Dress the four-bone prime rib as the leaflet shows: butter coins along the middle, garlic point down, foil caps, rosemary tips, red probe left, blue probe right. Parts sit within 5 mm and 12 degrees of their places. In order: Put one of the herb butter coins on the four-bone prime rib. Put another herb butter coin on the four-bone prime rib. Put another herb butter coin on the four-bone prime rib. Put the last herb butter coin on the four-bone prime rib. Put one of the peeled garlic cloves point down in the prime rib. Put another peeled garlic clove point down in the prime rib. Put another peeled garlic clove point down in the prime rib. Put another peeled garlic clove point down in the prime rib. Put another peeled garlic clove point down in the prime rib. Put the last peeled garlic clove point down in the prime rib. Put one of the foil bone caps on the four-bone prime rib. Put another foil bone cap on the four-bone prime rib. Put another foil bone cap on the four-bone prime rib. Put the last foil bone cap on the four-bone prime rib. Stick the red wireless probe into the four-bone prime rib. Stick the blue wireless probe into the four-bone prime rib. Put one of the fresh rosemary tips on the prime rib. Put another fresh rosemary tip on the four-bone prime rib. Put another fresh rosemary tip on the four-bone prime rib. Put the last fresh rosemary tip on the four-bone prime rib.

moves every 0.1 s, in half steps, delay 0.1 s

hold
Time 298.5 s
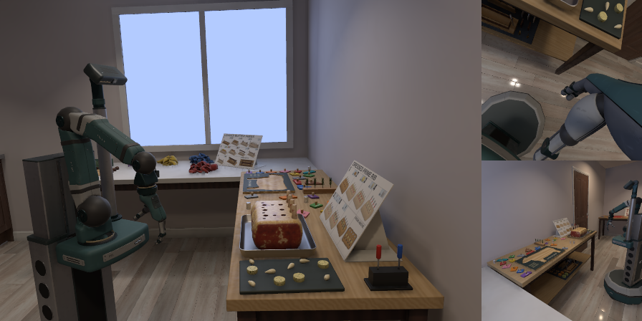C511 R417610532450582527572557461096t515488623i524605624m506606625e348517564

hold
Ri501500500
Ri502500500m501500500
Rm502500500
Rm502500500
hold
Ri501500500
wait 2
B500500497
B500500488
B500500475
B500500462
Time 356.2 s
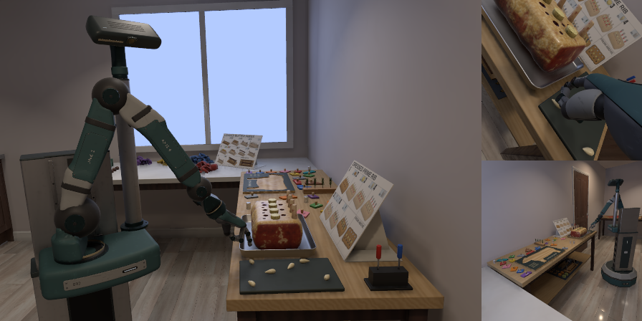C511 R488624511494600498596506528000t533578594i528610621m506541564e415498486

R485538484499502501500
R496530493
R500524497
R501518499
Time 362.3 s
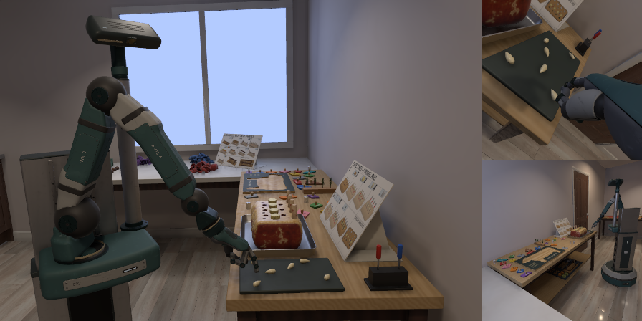C511 R491623477493600501600507496000t533578594i528610621m506541564e414497475

hold
hold
R499500499500500500500
R501500501
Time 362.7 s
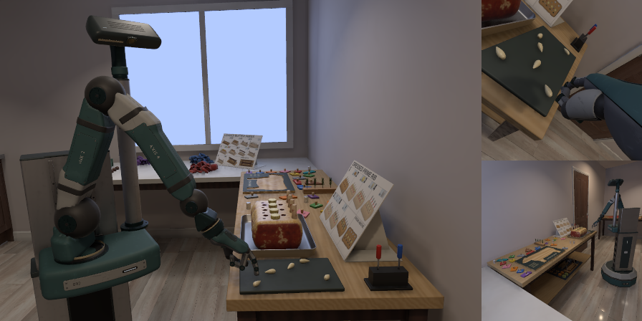C511 R491623474493600500600507494000t533578594i528610621m506541564e414497475

R511500515500496500500
R524502532500490500500
R536508551500486500500
R541514560500484500500
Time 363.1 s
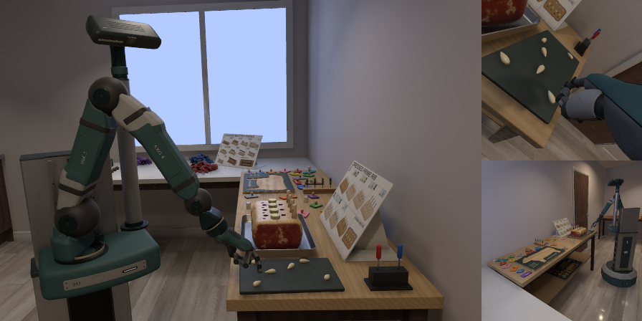C511 R496624481493600500600507500000t533578594i528610621m506541564e418499477

R534518553500488500500
R522522539500492500500
R512526522
R504526510
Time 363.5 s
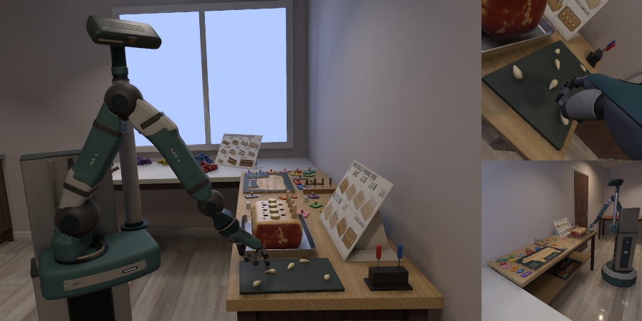C511 R501629489492600499599508507000t533578594i528610621m506541564e425502480

R501522504501500499500
R499518501
R498510504
R500504508500498500500
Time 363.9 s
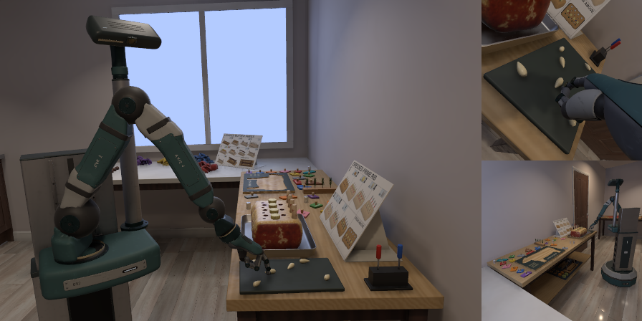C511 R501632489493600500599507507000t533578594i528610621m506541564e428504480

R496500514500496500500
R494500517500496500500
R495500518500496500500
R498500518500496500500
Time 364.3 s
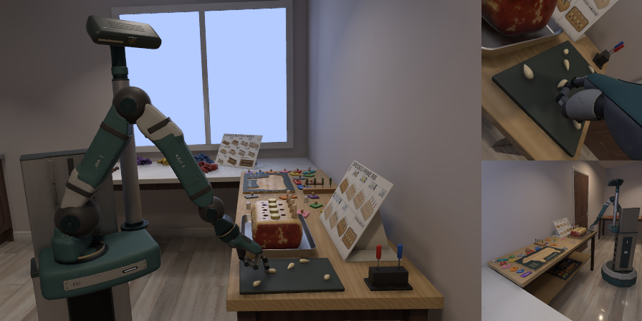C511 R500632493493600499599507510000t533578594i528610621m506541564e428504481

R502500517500496500500
R506500519500496500500
R509500519500496500500
R510500518500496500500
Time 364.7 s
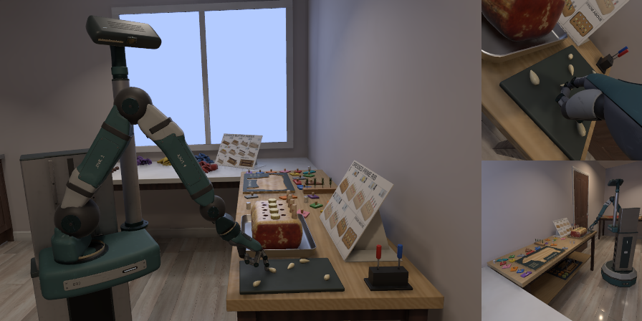C511 R502633496493600499599507513000t533578594i528610621m506541564e429505483

R512500513
R516498512500498500500
R519498509
R520500507
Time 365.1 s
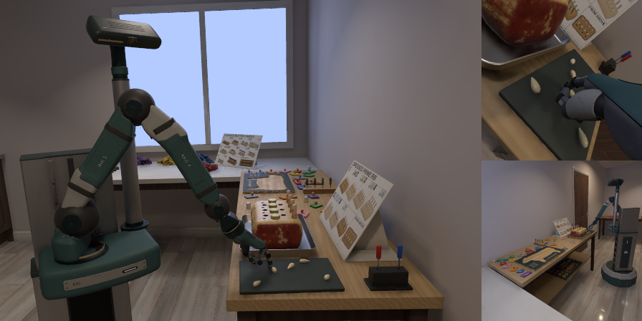C511 R505632499493600499599507515000t533578594i528610621m506541564e431506484

R520500504
R517500501
R511500501
R503500500
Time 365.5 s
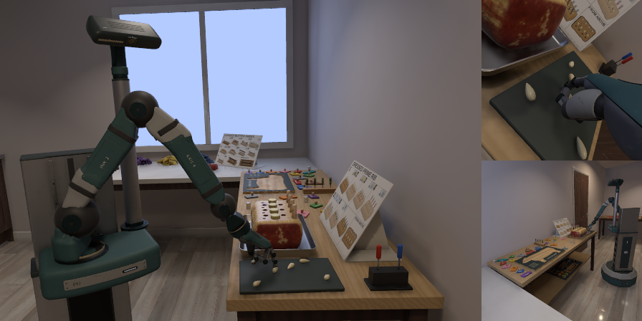C511 R509633499493600499599507515000t533578594i528610621m506541564e433507484

R497494503
R494488503
R496482501500498500500
R499476499500500500500
